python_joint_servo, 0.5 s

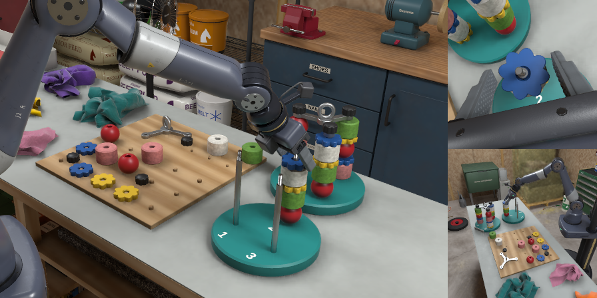R joints 13 38 75 25 35 -40, 678 -83 184, 59 11 -80, 19 -98 0, 67. Torso joints 521. Base. Camera 49 -909 719, 43 78 -45, 88 -47 4
arm.servo_j([0.219, 0.660, 1.316, 0.432, 0.603, -0.697])
arm.gripper.move(0.067)
torso.move(0.521)
base.move(0.000, 0.000, 0.000)

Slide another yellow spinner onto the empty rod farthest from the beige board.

arm.servo_j([0.228, 0.607, 1.347, 0.426, 0.626, -0.693])
arm.gripper.move(0.071)
